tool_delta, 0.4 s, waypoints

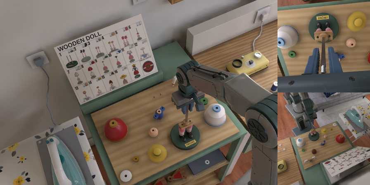R 92 947 558, 0 100 0, -91 0 -42, 17. Camera 1201, -8 82 56, 100 10 0

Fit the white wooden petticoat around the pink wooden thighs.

R498488421501507496500
